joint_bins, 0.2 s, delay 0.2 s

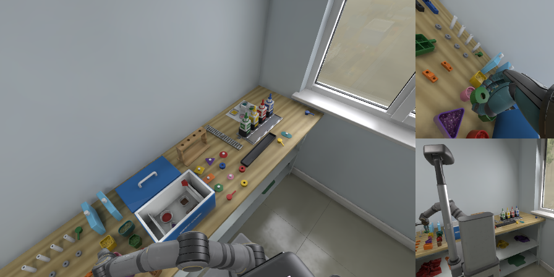R joints -48 36 3 82 -43 45 77, 468 374 132, 0 1 -100, 100 -1 0, 31, tips 13 17 104, 21 61 106, 5 61 106. Torso joints 582. Base. Camera 13 182 1059, 52 -44 -74, -70 -71 -6

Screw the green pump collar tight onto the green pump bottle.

152 114 132 140 141 116 95 52 128 128 128 128 128 128 128 128 128 128 128 128 128
